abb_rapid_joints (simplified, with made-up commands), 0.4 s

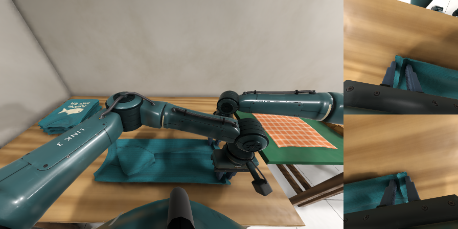R joints 99 41 -108 107 93 -76 -118, 436 -161 797, 0 0 -100, 5 -100 0, 23. L joints 87 -14 -95 88 87 -85 105, 298 -166 797, -1 -1 -100, -4 100 -1, 23. Torso joints 269. Base. Head 3 39. Camera 114 5 1208, 78 4 -63, 5 -100 0
T_ROB_R: MoveAbsJ [98.7,40.9,-108.2,107.2,92.6,-75.9,-117.7], v10, fine, tool0;
T_ROB_R: g_MoveTo 22.6;
T_ROB_L: MoveAbsJ [87.0,-14.4,-94.7,87.9,87.4,-85.2,104.6], v10, fine, tool0;
T_ROB_L: g_MoveTo 23.3;
Set_torso [269.3];
Set_base [0.0,0.0,0.0];
Set_head [3.0,39.1];

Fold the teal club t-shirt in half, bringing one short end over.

T_ROB_R: MoveAbsJ [98.2,40.0,-108.2,107.0,92.5,-75.7,-116.7], v20, fine, tool0;
T_ROB_R: g_MoveTo 12.3;
T_ROB_L: MoveAbsJ [86.8,-13.6,-95.2,88.7,87.3,-85.4,104.8], v20, fine, tool0;
T_ROB_L: g_MoveTo 13.2;
Set_base [0.0,0.2,0.0];
Set_head [3.1,39.2];
